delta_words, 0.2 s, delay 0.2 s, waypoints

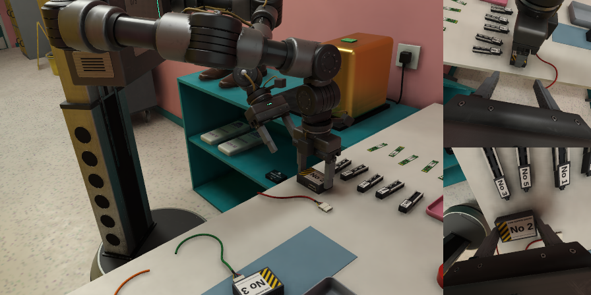R 189 516 781, 0 100 0, 56 0 -83, 75. L 128 464 872, 40 71 -58, -83 1 -56, 72. Camera 542, -4 47 88, 100 8 0

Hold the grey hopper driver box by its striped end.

R down 5 away 1 ccw 1 close 10 L down 12 near 1 tipaway 0
